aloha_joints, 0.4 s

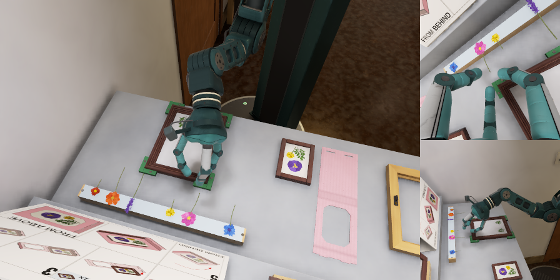R joints -28 22 96 34 -55 135, 556 328 92, 41 34 -85, -31 -82 -48, 32, tips 0 -24 153, 21 12 152, -21 12 152. Torso joints 682. Base. Camera 714 601 714, -31 -45 -84, -82 57 0
[-0.488, 0.381, 1.673, 0.588, -0.963, 2.350, 0.21, 0.000, -0.024, 0.153, 0.021, 0.012, 0.152, -0.021, 0.012, 0.152, 0.682, 0.000, 0.000, 0.000]

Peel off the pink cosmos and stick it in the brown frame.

[-0.512, 0.382, 1.614, 0.530, -0.835, 2.453, 0.22, 0.000, -0.024, 0.153, 0.021, 0.012, 0.152, -0.021, 0.012, 0.152, 0.682, 0.000, 0.000, 0.000]
